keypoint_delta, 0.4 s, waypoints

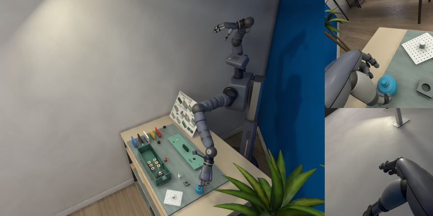R 426 393 1630, -62 73 28, -78 -60 -16, 96, tips 15 -12 123, 21 106 124, 4 106 125, -13 107 122, -28 104 102. L 136 1120 819, -26 97 6, 22 0 98, 44, tips 15 -6 125, 15 -87 126, 6 -43 74, -10 -40 66, -22 -39 59. Base. Camera 1219, -5 53 84, 100 10 0

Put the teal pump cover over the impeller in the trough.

R499500501 L501537500500500497503500505t500500500i500500500m500500500r500500499l500499499
